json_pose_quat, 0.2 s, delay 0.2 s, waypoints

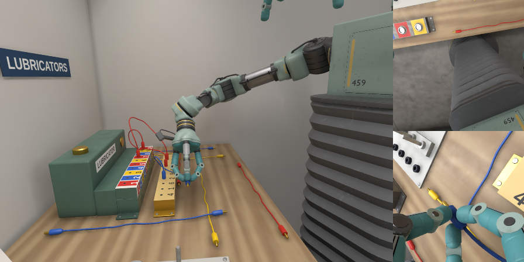R 546 -219 104, 25 63 -73, -27 -68 -68, 11, tips 0 -17 147, 11 0 143, -12 0 144. L 382 -23 519, 0 0 -100, 0 -100 0, 142, tips 0 82 147, 71 -41 147, -71 -41 147. Base. Camera 761 344 384, -39 -89 -23, -91 41 -3
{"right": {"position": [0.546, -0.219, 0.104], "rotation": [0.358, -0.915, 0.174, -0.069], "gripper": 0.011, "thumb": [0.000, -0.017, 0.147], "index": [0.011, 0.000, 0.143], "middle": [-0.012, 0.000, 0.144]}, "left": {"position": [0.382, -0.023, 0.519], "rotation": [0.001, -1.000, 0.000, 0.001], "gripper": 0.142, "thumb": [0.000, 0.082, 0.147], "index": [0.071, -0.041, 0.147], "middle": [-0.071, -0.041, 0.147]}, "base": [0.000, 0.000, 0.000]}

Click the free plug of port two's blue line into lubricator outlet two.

{"right": {"position": [0.577, -0.242, 0.152], "rotation": [0.176, -0.983, 0.043, -0.015], "gripper": 0.000, "thumb": [0.000, -0.016, 0.146], "index": [-0.007, -0.003, 0.133], "middle": [0.007, -0.003, 0.134]}, "left": {"position": [0.382, -0.023, 0.518], "rotation": [0.000, -1.000, 0.000, 0.001]}}
